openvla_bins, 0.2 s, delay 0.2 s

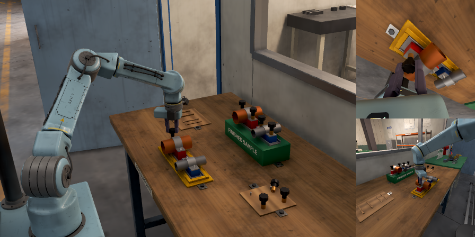R -11 44 1559, 5 91 41, 96 6 -27, 24. Base. Camera 774, -6 -91 -41

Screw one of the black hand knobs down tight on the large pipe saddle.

125 129 126 133 207 164 55 128 128 128
